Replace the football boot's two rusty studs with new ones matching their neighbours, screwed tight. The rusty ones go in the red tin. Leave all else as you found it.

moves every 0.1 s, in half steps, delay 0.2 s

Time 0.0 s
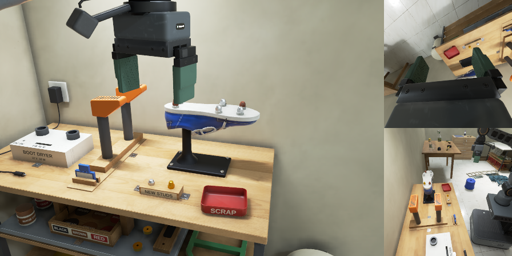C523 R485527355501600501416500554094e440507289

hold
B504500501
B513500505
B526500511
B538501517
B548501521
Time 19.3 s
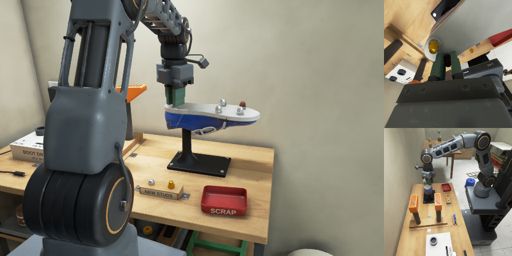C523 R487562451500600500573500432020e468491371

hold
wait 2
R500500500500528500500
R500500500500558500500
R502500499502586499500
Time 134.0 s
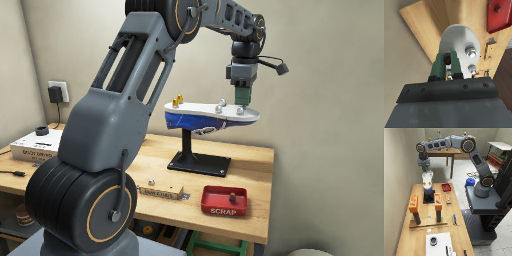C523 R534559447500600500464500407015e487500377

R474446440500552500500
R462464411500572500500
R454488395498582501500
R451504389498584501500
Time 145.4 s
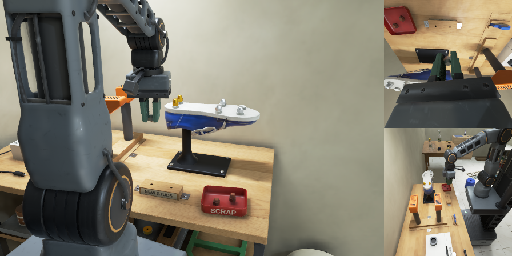C523 R475558418500600501400500498015e461482339

R608484552500424500500
R612498553500422500500
R614504555500422500500
R615504556502422499500
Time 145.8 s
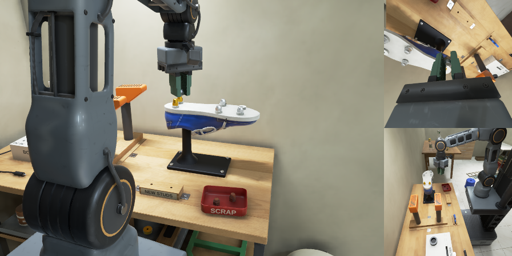C523 R494548428499600500417500445015e465483350

R614504555502422499500
R607510550502428499500
R596522547502436499500
R573532535500450500500
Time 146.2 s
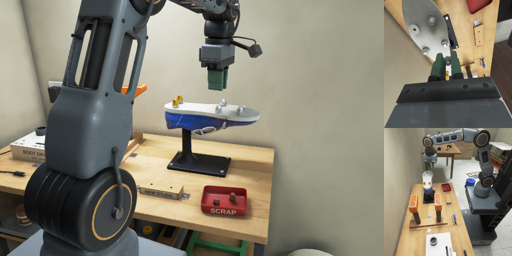C523 R518547440500600500460500408015e477490366

R541538520500470500500
R518538508502486499500
R504528502
R502516499
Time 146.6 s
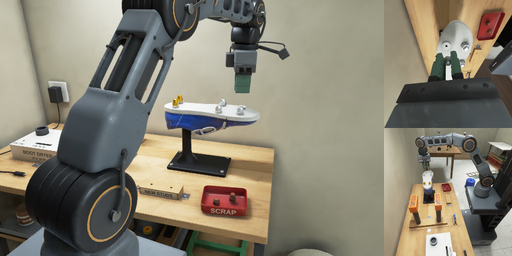C523 R533553447500600499496499400015e487499377

R500508500
R500504500
hold
hold
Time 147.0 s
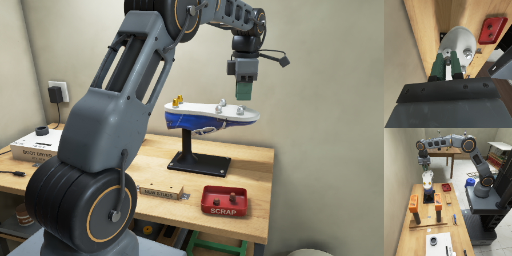C523 R534557447500600500497500400015e487500377

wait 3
R500502500
R500506500
R501510502
R501512502
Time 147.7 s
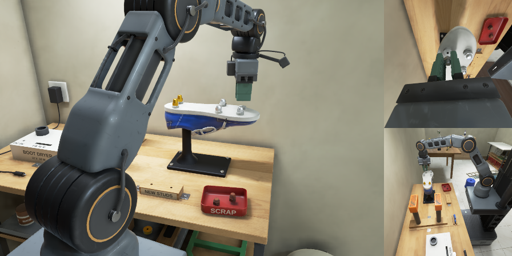C523 R534558447500600500497500400015e487500377

R500512500
R499510498
R500508500
R500506500
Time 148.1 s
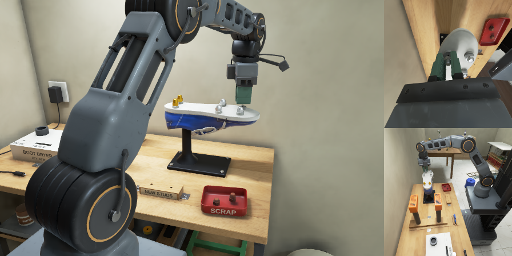C523 R534560447500600500497500400015e488500377

R500506500
R500504500
hold
R500504500
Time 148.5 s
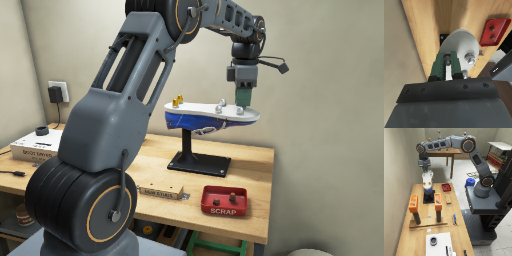C523 R534562447500600500497500400015e488500377

hold
R500504500
R500506500
R500500500
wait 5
R500502500500528500500
R500502500500558500500
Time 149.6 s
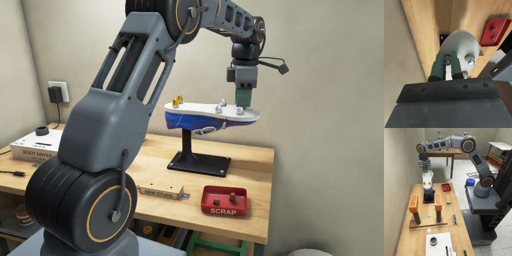C523 R534562447500600500497500400015e488500377

R500502500500582500500
R500502500500600500500
R500502500498608501500
R500502500498608501500
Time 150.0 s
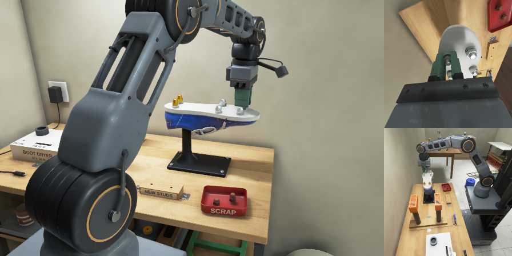C523 R534562447500600500452500412015e488500377

R500502500499608498500
R500502500499610498500
R500502500499610498500
R500502500500608500500
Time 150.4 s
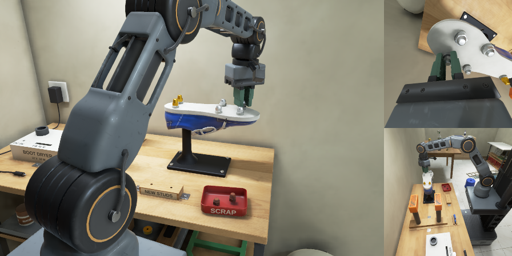C523 R534562447500600500403500475015e488500377

R500502500498608501500
R500502500497610500500
R500502500499610498500
R500502500499610498500
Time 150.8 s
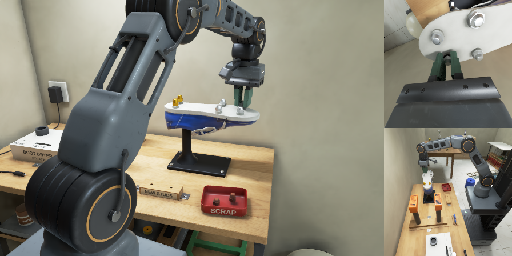C523 R534562447500600500416500554015e488500377

R500502500499608498500
R500502500499610498500
R500502500499610498500
R500504500499608498500
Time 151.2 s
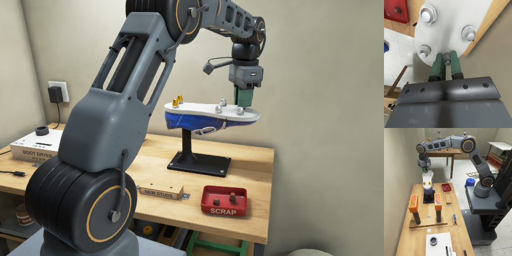C523 R534562447500600500492500600015e488500377

R500504500499610498500
R500504500499610498500
R500504500499610498500
R500504500497604500500
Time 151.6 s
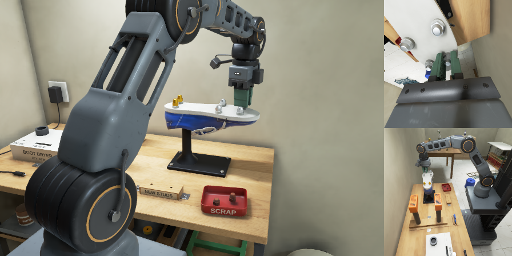C523 R534562447500600500560500580015e488500377

R500504500498580501500
R500504500500554500500
R500504500500526500500
R500504500500508500500
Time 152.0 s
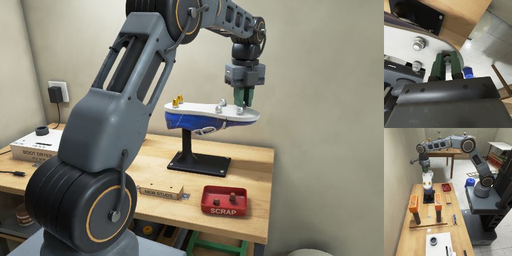C523 R534562447500600500598500522015e488500377

hold
hold
R500500500500500500500
hold
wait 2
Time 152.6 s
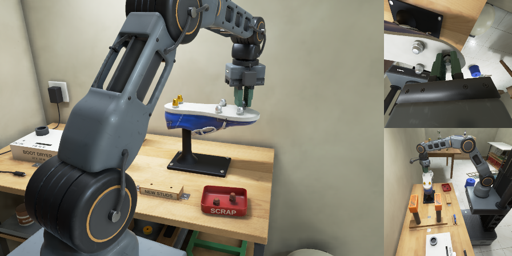C523 R534562447500600500598500518015e488500377

R500500500500500500510
R500500500500500500508
hold
hold
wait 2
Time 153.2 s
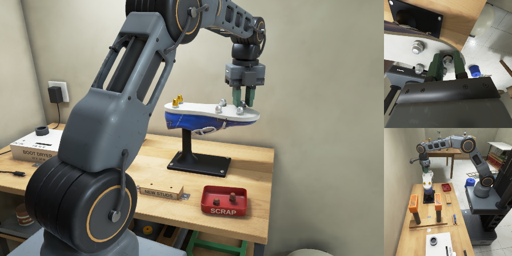C523 R534562447500600500598500518023e488500377

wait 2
R500502500500472500500
R500502500500442500500
R500502500500414500500
R500500500500394500500
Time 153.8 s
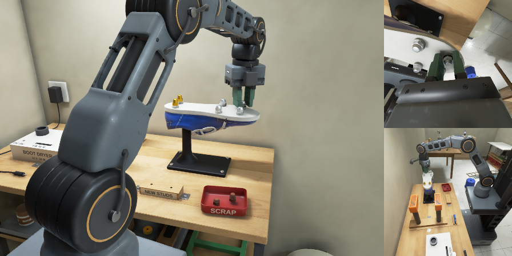C523 R534562447500600500595500532023e488500377

R500500500500384500500
R500500500501382502500
R500500500500382503500
R500498500500382500500
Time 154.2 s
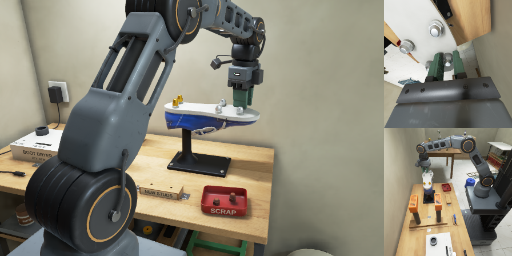C523 R534562447500600500545500589023e488500377

R500500500500382500500
R500498500501382502500
R500500500501382502500
R500500500500384500500
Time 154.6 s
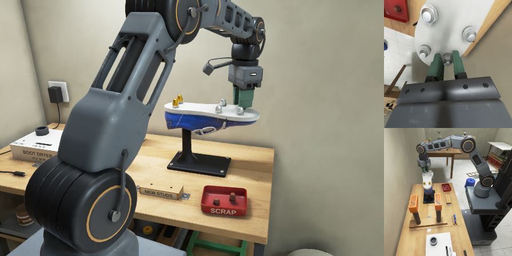C523 R534562447500600500459500591023e488500377

R500500500500382500500
R500500500500382500500
R502498499501384502500
R500498500501382502500
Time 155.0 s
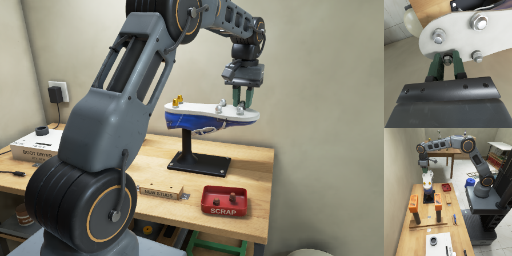C523 R534562447500600500404500527023e488500377

R500500500500382500500
R500500500500382500500
R500500500500382500500
R500500500501384502500
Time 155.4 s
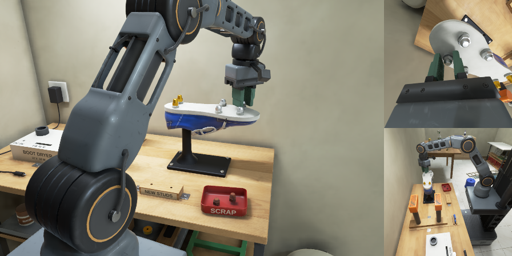C523 R534562447500600500418500443023e488500377

R500500500501382502500
R500498500500382500500
R500498500500382500500
R500500500501390502500
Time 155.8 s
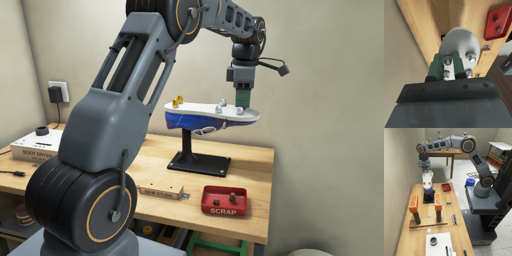C523 R534562447500600500503500400023e488500377

R500500500501414502500
R500500500500444500500
R500500500500472500500
hold
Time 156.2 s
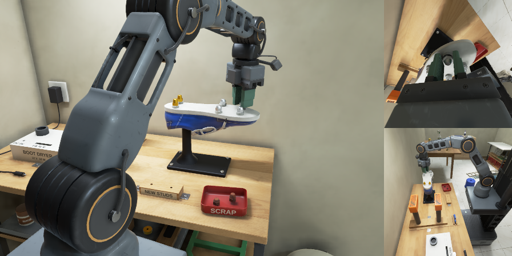C523 R534562447500600500559500419023e488500377

hold
hold
R500500500500502500477
hold
hold
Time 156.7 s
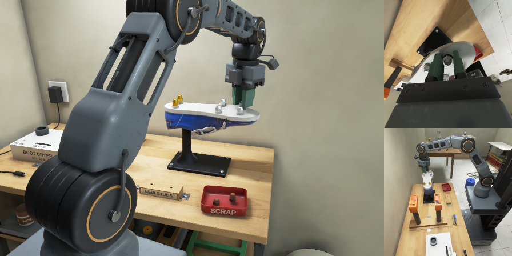C523 R534562447500600500565500424023e488500377

hold
hold
hold
R500500500500504500500
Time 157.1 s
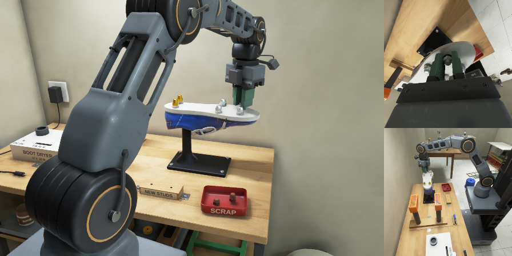C523 R534562447500600500565500424016e488500377

R500500500500526500500
R500500500500554500500
R500500500499584498500
R500500500499606498500
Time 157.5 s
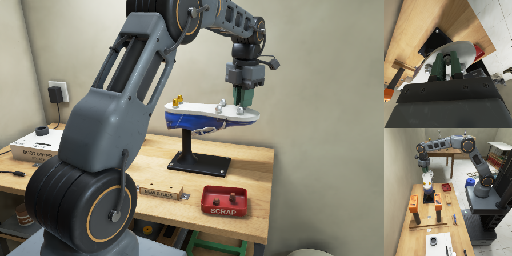C523 R534562447500600500554500416015e488500377

R500500500499616498500
R500500500499618498500
R500500500499618498500
R500498500499616498500
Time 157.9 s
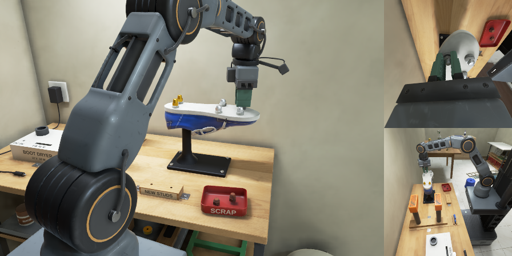C523 R534562447500600500489500401015e488500377

R500498500499618498500
R500498500499618498500
R500498500499618498500
R500498500499618498500
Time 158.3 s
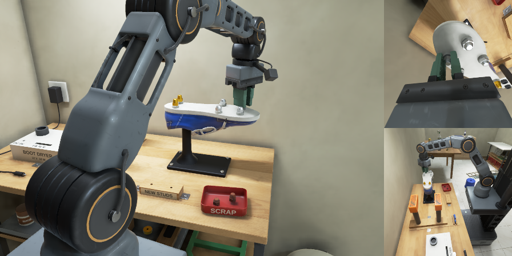C523 R534562447500600501416500445015e488500377

R500498500499618498500
R500498500500616500500
R500498500500618500500
R500498500499618498500
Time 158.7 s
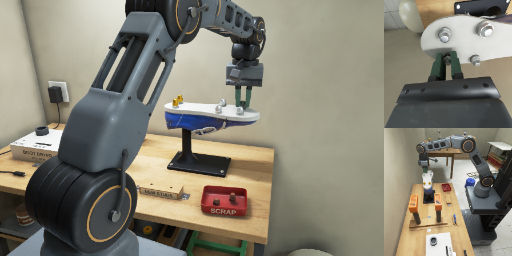C523 R534562447500600500404500529015e488500377

R500498500499618498500
R500498500500616500500
R500498500500618500500
R500498500499618498500
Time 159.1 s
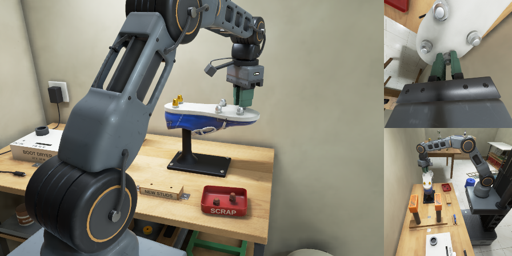C523 R534562447500600500462500592015e488500377

R500498500499618498500
R500498500499618498500
R500498500499618498500
R500498500499614498500
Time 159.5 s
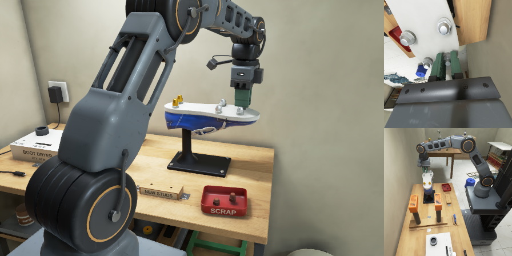C523 R534562447500600500547500588015e488500377

R500498500500586500500
R500498500500554500500
R500498500500526500500
R500498500500508500500
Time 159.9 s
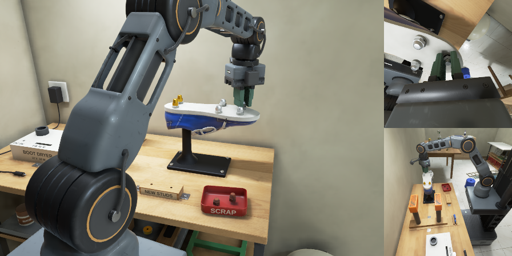C523 R534562447500600500597500525015e488500377

hold
hold
hold
hold
